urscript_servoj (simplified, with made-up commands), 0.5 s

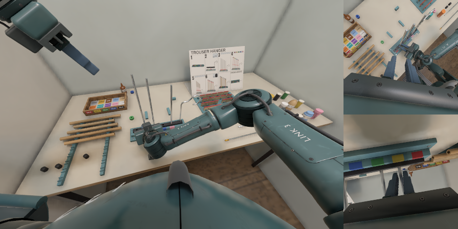R joints 81 -2 -116 100 9 -69 106, 452 149 847, 77 41 -49, -47 88 0, 13. L joints 99 61 -53 118 107 -103 22, 385 224 1166, 33 -28 -90, -64 -77 0, 24. Torso joints 359. Base. Head 3 46. Camera 110 4 1288, 70 3 -72, 5 -100 0
right: servoj([1.4086, -0.0277, -2.0321, 1.7464, 0.1654, -1.2121, 1.8586])
right: rq_move(225)
left: servoj([1.7214, 1.0726, -0.9236, 2.0575, 1.8677, -1.7905, 0.3926])
left: rq_move(200)
set_torso([0.359])
set_base([0.000, 0.000, 0.0000])
set_head([0.0491, 0.7978])

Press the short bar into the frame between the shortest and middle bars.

right: servoj([1.4494, -0.0081, -2.0207, 1.8559, 0.2130, -1.2924, 1.8240])
right: rq_move(195)
left: servoj([1.7189, 1.0746, -0.9238, 2.0615, 1.8667, -1.7880, 0.3935])
set_torso([0.360])
set_base([0.000, 0.000, -0.0002])
set_head([0.0518, 0.7962])
